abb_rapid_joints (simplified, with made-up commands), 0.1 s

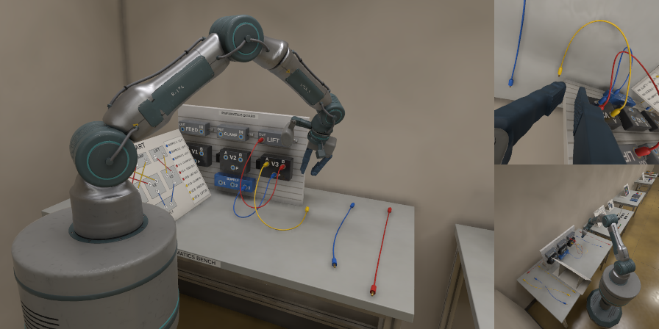R joints 32 47 79 31 54 -65, 651 -271 192, 28 32 -90, -27 93 25, 20. Torso joints 235. Base. Camera -508 -625 593, 85 43 -31, 46 -89 3
MoveAbsJ [32.4,47.1,79.1,31.4,54.1,-64.5], v10, fine, tool0;
g_MoveTo 19.8;
Set_torso [234.7];
Set_base [0.0,0.0,0.0];

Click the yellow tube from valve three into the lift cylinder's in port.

MoveAbsJ [34.1,55.7,72.6,37.1,54.4,-71.3], v400, fine, tool0;
